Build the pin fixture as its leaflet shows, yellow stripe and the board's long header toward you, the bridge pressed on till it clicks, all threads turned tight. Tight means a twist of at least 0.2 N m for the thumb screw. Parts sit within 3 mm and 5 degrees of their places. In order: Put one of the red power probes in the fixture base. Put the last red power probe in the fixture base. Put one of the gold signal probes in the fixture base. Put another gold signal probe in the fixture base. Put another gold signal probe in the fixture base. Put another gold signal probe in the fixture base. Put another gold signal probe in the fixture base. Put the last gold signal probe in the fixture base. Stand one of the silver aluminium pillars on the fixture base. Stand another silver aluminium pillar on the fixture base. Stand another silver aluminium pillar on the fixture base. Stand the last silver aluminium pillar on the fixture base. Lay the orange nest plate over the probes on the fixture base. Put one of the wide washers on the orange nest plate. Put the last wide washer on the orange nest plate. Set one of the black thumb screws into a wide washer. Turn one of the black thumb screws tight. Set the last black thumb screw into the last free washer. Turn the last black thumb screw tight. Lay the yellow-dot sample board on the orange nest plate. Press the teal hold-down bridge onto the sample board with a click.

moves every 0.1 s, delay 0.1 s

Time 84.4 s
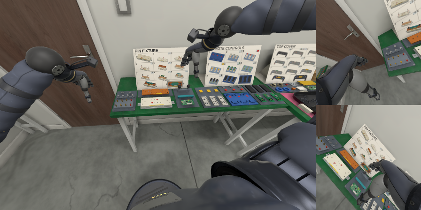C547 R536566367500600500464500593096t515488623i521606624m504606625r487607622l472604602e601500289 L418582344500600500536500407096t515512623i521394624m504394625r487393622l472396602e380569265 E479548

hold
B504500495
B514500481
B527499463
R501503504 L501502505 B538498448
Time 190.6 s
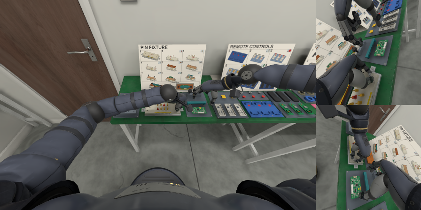C552 R558608342500600500418500557074t515502625i523591625m507591625r490540566l478539559e624529273 L529627341500600500430500428004t516467624i517442626m506455563r490457556l478458551e432589309 E500552

Lt500503500i500497500
Lt501504500i500496500
Lt500504500i499494499m500501505r500502504l501502502
Lt499502500m500501504l500501503
Lm500501507r500502507l501502506
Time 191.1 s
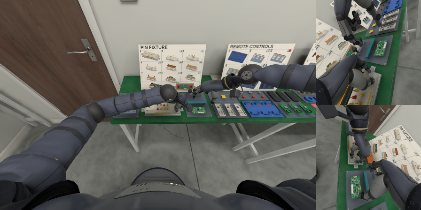C552 R558608342500600500418500557074t515502625i523591625m507591625r490540566l478539559e624529273 L529627341500600500430500428010t516471624i516436625m506456566r490458559l478460553e432589309 E500552

Li499499500m500500504r500500504
L500499500m500499504r500500502l500500502
L500495500m500500502r500500502l500500502
L499490500m500500502
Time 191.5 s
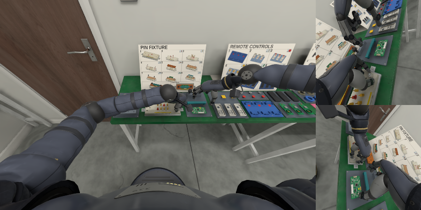C552 R558608342500600500418500557074t515502625i523591625m507591625r490540566l478539559e624529273 L529626341500600500430500428011t515471624i515435625m506456571r490459563l478460557e432589309 E500552

L497483501m500500502r500500502l501501502
L493478502m500500502r500500502
L484482504l500500501
L474490507m500500502r500501501l500500501
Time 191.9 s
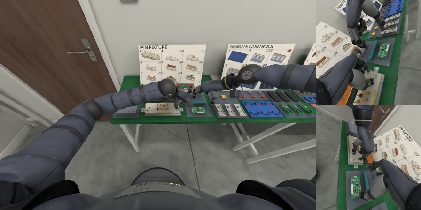C552 R558608342500600500418500557074t515502625i523591625m507591625r490540566l478539559e623529273 L524618343500600500430500428011t515471624i515435625m507456573r490459566l478461559e429586310 E500552

L463496511
L455499513m500500501
L451500514
L450500515e459493487
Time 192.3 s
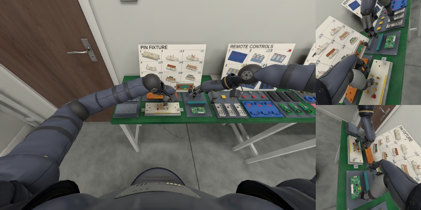C552 R558608342500600500418500557074t515502625i523591625m507591625r490540566l478539559e624529273 L507617347500600500430500428011t515471624i515435625m507456574r490460566l478461560e414585307 E500552

L450500515e460491485
L449500515
L449500515
L449500515
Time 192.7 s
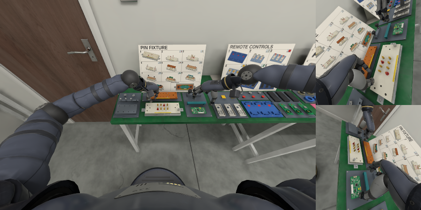C552 R558609342500600500418500557074t515502625i523591625m507591625r490540566l478539559e624529273 L485618354500600500430500429011t515471624i515435625m507456574r490460566l478461560e398582299 E500552

L450500514
L451500514
L455500513
L461501512
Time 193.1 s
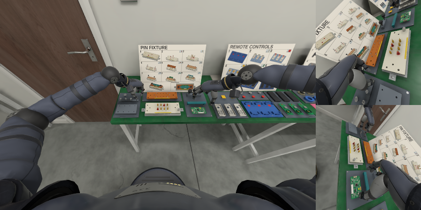C552 R558609342500600500418500557074t515502625i523591625m507591625r490540566l478539559e624529273 L462618361500600500430500429011t515471624i515435625m507456574r490460566l478461560e387579292 E500552

L470503509
L478505507
L487507503
L494507501
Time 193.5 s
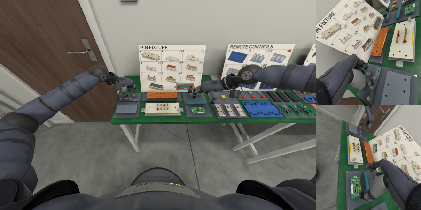C552 R558609342500600500418500557074t515502625i523591625m507591625r490540566l478539559e624529273 L454620363500600500430500429011t515471624i515435625m507456574r490460566l478461560e383578288 E500552

L499505501
L500503500
hold
hold
